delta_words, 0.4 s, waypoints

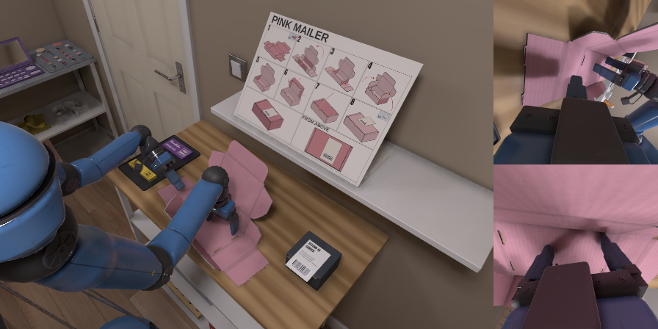R -87 943 695, 3 100 3, 84 0 -55, 93. L -242 913 836, 60 63 -49, 49 -77 -40, 0. Base. Camera 1808, 0 70 72, 100 0 0

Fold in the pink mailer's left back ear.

R left 1 down 17 near 2 tipnear 1 tipright 2 open 1 L right 39 down 21 away 68 ccw 16 tipleft 1 open 1 B500500500
